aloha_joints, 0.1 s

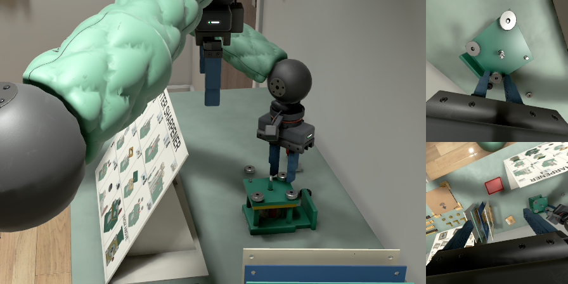R joints 101 37 -85 107 -79 99 -109, 722 -85 442, 0 0 -100, 0 100 0, 110. L joints 90 36 -109 81 92 -71 91, 906 235 97, 0 0 -100, -73 68 0, 31. Torso joints 739. Camera 647 -1041 845, 8 88 -46, 100 -7 2
[1.563, 0.636, -1.896, 1.409, 1.606, -1.236, 1.588, 0.28, 1.755, 0.649, -1.475, 1.873, -1.376, 1.721, -1.896, 1.00, 0.739]

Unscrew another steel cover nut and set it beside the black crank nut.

[1.562, 0.636, -1.891, 1.409, 1.603, -1.241, 1.083, 0.28, 1.757, 0.649, -1.474, 1.872, -1.375, 1.723, -1.896, 1.00, 0.738]
